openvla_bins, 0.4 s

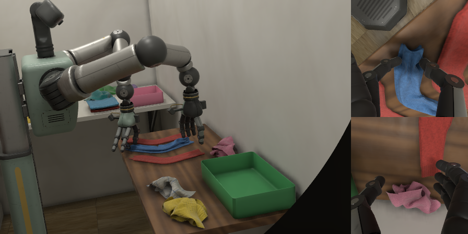R 73 74 1845, 10 96 28, -41 -22 89, 89, tips 0 -54 145, 23 53 146, 0 53 147, -23 53 147. L -189 116 2065, 9 96 27, 47 -28 84, 30, tips 0 26 144, 23 -99 132, 0 -21 146, -23 -102 130. Base. Camera 686, -9 -96 -27

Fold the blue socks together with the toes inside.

128 128 128 128 128 128 182 128 128 128 128 128 128 128 128 128 128 128 128 128 128 129 128 128 128 70 128 128 128 128 128 128 128 128 128 128 128 128 128 128 128
